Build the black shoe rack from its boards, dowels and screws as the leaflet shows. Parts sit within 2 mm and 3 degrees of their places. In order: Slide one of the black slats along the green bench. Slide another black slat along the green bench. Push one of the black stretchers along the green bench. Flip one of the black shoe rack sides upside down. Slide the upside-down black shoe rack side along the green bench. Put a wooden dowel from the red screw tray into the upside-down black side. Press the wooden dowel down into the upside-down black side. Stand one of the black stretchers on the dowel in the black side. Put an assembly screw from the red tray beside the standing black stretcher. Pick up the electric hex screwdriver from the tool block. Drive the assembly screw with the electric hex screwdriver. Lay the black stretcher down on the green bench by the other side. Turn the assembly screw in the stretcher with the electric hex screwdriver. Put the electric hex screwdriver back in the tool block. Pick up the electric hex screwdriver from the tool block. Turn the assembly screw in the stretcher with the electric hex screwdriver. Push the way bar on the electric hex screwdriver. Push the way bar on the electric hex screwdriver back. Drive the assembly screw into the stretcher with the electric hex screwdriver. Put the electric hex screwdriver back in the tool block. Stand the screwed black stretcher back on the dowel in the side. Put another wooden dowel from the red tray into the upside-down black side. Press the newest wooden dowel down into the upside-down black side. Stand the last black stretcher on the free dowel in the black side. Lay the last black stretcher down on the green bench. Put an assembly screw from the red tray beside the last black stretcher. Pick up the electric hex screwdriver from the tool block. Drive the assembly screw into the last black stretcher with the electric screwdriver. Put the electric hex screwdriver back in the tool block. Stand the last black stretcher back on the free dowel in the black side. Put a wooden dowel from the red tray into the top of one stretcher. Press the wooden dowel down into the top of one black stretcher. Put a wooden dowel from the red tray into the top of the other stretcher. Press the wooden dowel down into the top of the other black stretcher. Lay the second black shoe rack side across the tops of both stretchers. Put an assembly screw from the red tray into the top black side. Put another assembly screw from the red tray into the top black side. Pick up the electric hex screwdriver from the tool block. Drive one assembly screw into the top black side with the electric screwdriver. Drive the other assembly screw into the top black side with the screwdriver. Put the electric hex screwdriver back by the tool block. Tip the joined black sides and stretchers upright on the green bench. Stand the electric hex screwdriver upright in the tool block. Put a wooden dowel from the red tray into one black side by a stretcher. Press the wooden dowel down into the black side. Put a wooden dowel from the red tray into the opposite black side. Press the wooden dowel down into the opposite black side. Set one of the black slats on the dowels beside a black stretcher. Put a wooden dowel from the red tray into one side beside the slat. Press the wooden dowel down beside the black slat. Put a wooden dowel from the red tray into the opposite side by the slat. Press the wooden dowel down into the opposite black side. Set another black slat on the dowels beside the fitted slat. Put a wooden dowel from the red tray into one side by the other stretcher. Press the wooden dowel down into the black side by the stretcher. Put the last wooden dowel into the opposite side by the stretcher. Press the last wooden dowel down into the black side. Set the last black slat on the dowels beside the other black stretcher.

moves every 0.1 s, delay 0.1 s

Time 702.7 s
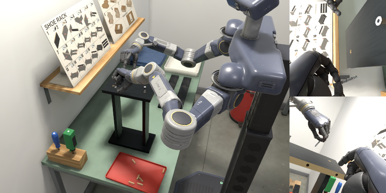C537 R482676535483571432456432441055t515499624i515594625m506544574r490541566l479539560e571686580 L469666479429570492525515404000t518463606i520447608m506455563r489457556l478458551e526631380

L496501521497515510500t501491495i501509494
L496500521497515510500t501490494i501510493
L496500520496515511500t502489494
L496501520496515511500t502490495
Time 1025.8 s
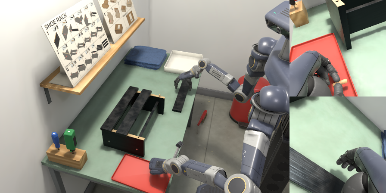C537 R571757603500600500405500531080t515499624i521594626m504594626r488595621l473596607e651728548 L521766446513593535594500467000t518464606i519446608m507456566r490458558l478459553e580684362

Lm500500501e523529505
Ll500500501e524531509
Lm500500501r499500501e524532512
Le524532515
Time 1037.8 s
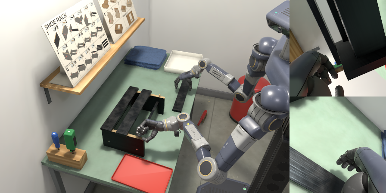C537 R571757604500600500405500531080t515499624i521594626m504594626r488595621l473596607e651727549 L496734465428531437566503425007t518469606i518438607m506456574r490460566l479461560e569713403

L501512500
L501513500i500500501
hold
hold
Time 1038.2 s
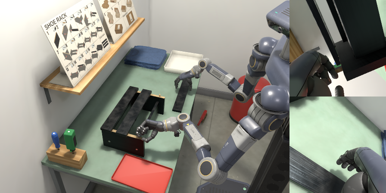C537 R571757604500600500405500531080t515499624i521594626m504594626r488595621l473596607e651727549 L496734465428531438566503425007t518469606i518438608m506456574r490460566l479461560e569713403

L500495499
L501487499
L504476503
L512468508i500500499
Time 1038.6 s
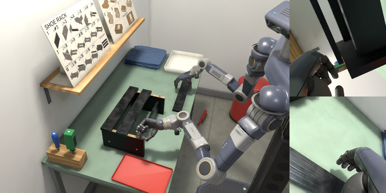C537 R570758604500600500405500531080t515499624i521594626m504594626r488595621l473596607e651728549 L496731466429532437566501425007t518469606i518437609m506456574r490460566l479461560e568713402

L515468509501500500500
L514476507504500499500
L511489501510500497500
L508500495515501496500e512505489
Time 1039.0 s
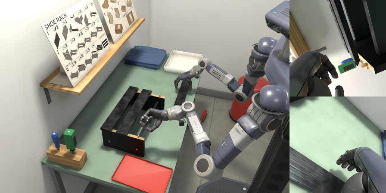C537 R571757604500600500405500531080t515499624i521594626m504594626r488595621l473596607e651728548 L501719469429536439566503425007t518469606i518437608m506456574r490460566l479461560e566712405

L506504491517501496500
L507505490518501495500
L507505491518501495500
L507505491517501495500
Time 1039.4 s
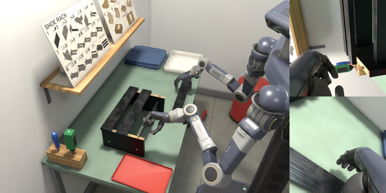C537 R571757604500600500405500531080t515499624i521594626m504594626r488595621l473596607e651727548 L504722467432555452566518427007t518469606i518437608m506456574r490460566l479461560e574715399

L507505491517501495500
L507505491518501495500e525507486
L506505491518501495500e524505486
L506506491517501495500
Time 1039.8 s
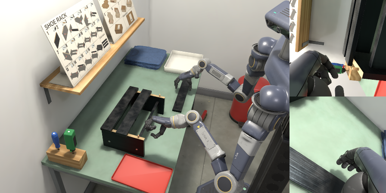C537 R571758604500600500405500531080t515499624i521594626m504594626r488595621l473596607e651728548 L507725464436571470566532432007t518469606i518437608m506456574r490460566l479461560e585719393

L507506491517501495500
L507506491518501495500
L507506490518501495500
L506506490517501494500
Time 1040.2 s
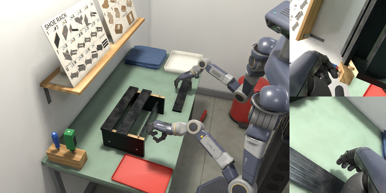C537 R571758604500600500405500531080t515499624i521594626m504594626r488595621l473596607e651728548 L510728461441580492568544441007t518469606i518437608m506456574r490460566l479461560e597721387

L506506490517501494500
L506507491517501495500
L506506491516501496500
L505505492514501496500
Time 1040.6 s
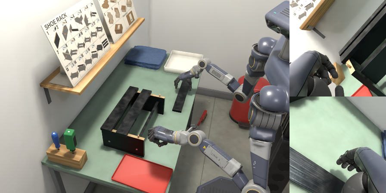C537 R571758604500600500405500531080t515499624i521594626m504594626r488595621l473596607e651728549 L512731458448584514571552453007t518469606i518437608m506456574r490460566l479461560e607718381

L504504495510501497500
L503503497506501498500
L502501498503500499500
hold
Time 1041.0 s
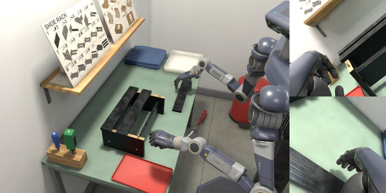C537 R571757603500600500405500531080t515499624i521594626m504594626r488595621l473596607e651728549 L514732456451583526573555459007t518469606i518437608m506456574r490460566l479461560e611715376

hold
R501509499
R501518499
R501522499
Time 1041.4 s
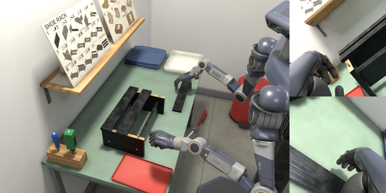C537 R571760603500600500405500531080t515499624i521594626m504594626r488595621l473596607e651728548 L514732456451583526573555460007t518469606i518437608m506456574r490460566l479461560e612715376

R501522499
R501517499
R501509500
R501503500
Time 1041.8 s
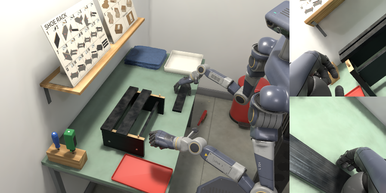C537 R571769603500600500405500531080t515499624i521594626m504594626r488595621l473596607e651729545 L514732456451583526573555460007t518469606i518437608m506456574r490460566l479461560e612715376

hold
L501500500
Rm499500500
Rt500504500i500497500m499496500r500495500l500496501
Rt500505500i500496500m500495500l500496502
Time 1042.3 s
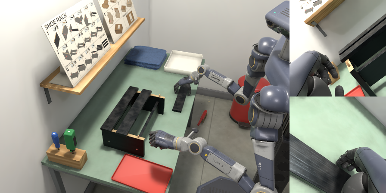C537 R571769603499600500405499531080t515499624i521594626m504594625r488595621l473596607e651729545 L514733456451583526573555460007t518469606i518437608m506456574r490460566l479461560e612715376

R502500500i500496500m500495500r500494500l500495502
Rt500504500i500496500m500495500r500495500l500495501
Rt500504500i500496500m500495500r500495500l500495501
R501500499t500504500i500496500m500495500r500495500l500496500
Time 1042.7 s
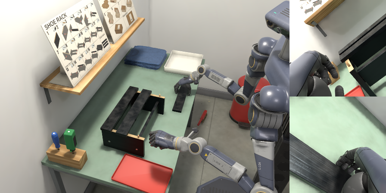C537 R571769603500600500405500531070t515505624i521589626m504589625r488587621l473588609e651729545 L514733456451583526573555460007t518469606i518437608m506456574r490460566l479461560e612715376

Rt500504500i500496500m500495500r500495500l500496500
Rt500504500i500496500m500495500r500495500
Rt500504500i500496500m500495500r500500501l500496500
Rt500504500i500495500m500495500r500501500l500496500
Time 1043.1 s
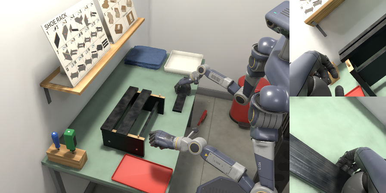C537 R571769603500600500405500531060t515509624i521584625m504584625r488582621l473583610e651729545 L514732456451583526573555460007t518469606i518437608m506456574r490460566l479461560e612715376

Rt500505500i500495500m500495500
Rt500499500i501500500m500501500l500497500
Rt501520498i500491499m500495499r500498500l499500500
Rt503540490i500480497m500490498r500495500
R501496500t505554480i499471494m500484497r500492499l500501500
R500490500i499471493m500483496
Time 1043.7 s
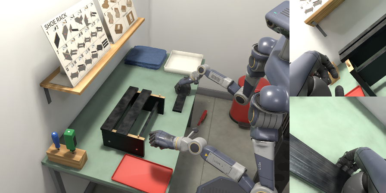C537 R571769603500600500405500531055t515512624i521582625m504582625r488583622l472579609e651729545 L514732456451583526573555460007t518469606i518437608m506456574r490460566l479461560e612715376

R500480500t505552479i499467492m501480495r500492499l500497500
R499473498t504552479i500467492r501492499
R497465494
R494459490
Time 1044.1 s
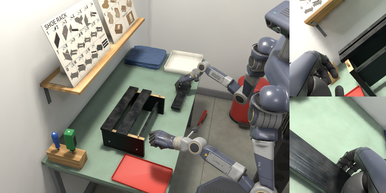C537 R571762603500600500405500531053t517514625i520582625m504582625r487581621l472577609e651728546 L514732456451583526573555460007t518469606i518437608m506456574r490460566l479461560e612715376

R492454488e497493518
R491450487e495490523
R491449485e491488525
R490450483t502552479e488487525
